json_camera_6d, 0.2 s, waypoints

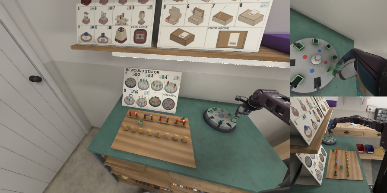R 560 122 595, -16 88 46, 60 -28 75, 5, tips 13 28 105, 13 53 105, 5 37 57, -9 35 50, -18 34 46. Base. Head -7 39. Camera 1419, 0 -77 -63
{"arm": {"position": [0.560, 0.122, 0.595], "rotation": [-0.787, -0.391, 0.477, 0.596, -0.283, 0.751], "gripper": 0.005, "thumb": [0.013, 0.028, 0.105], "index": [0.013, 0.053, 0.105], "middle": [0.005, 0.037, 0.057], "ring": [-0.009, 0.035, 0.050], "little": [-0.018, 0.034, 0.046]}, "base": [0.000, 0.000, 0.000], "head": [-0.127, 0.687]}

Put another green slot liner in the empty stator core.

{"arm": {"position": [0.562, 0.123, 0.598], "rotation": [-0.788, -0.391, 0.477, 0.596, -0.286, 0.751], "gripper": 0.000, "thumb": [0.013, 0.033, 0.104], "index": [0.013, 0.048, 0.104], "middle": [0.005, 0.037, 0.057], "ring": [-0.009, 0.035, 0.050], "little": [-0.018, 0.034, 0.045]}, "base": [0.000, 0.000, 0.000], "head": [-0.125, 0.689]}
